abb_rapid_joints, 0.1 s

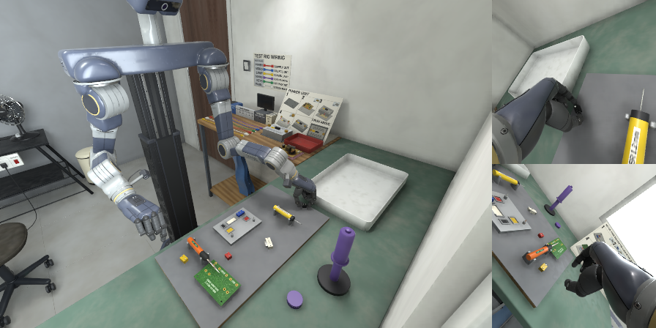R joints -25 -29 42 126 42 -49 -39, 391 -260 125, 37 -6 -93, 87 36 33, 17, tips 15 25 124, 14 70 126, 7 43 74, -10 40 66, -21 39 59. L joints -5 20 1 79 -31 -74 53, 552 260 28, 3 3 -100, -69 -72 -4, 14, tips 15 -26 125, 15 -67 126, 6 -43 74, -10 -40 66, -21 -39 60. Torso joints 654. Base. Camera 897 -364 631, -63 58 -52, 68 73 -2
T_ROB_R: MoveAbsJ [-24.8,-28.9,41.6,125.8,41.6,-49.1,-39.1], vmax, fine, tool0;
T_ROB_R: g_MoveTo 17.2;
T_ROB_R: Set_thumb [14.7,24.5,124.4];
T_ROB_R: Set_index [14.5,70.1,125.9];
T_ROB_R: Set_middle [6.7,43.4,74.0];
T_ROB_R: Set_ring [-9.6,40.2,65.7];
T_ROB_R: Set_little [-21.2,39.3,59.4];
T_ROB_L: MoveAbsJ [-4.7,19.9,0.6,78.9,-30.8,-73.6,52.5], vmax, fine, tool0;
T_ROB_L: g_MoveTo 13.6;
T_ROB_L: Set_thumb [14.8,-26.3,124.5];
T_ROB_L: Set_index [15.2,-66.6,125.6];
T_ROB_L: Set_middle [6.4,-43.3,74.3];
T_ROB_L: Set_ring [-9.7,-40.2,65.8];
T_ROB_L: Set_little [-21.4,-38.9,59.7];
Set_torso [654.0];
Set_base [0.0,0.0,0.0];

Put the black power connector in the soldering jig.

T_ROB_R: g_MoveTo 17.6;
T_ROB_R: Set_thumb [14.6,24.6,124.4];
T_ROB_R: Set_index [14.4,70.2,125.8];
T_ROB_R: Set_middle [6.6,43.5,74.3];
T_ROB_R: Set_ring [-9.7,40.3,65.4];
T_ROB_R: Set_little [-21.0,39.2,59.4];
T_ROB_L: g_MoveTo 6.0;
T_ROB_L: Set_thumb [14.8,-32.3,124.5];
T_ROB_L: Set_index [15.2,-61.1,125.6];
T_ROB_L: Set_middle [6.2,-43.3,73.6];
T_ROB_L: Set_ring [-9.8,-40.3,65.1];
T_ROB_L: Set_little [-20.9,-38.8,59.0];
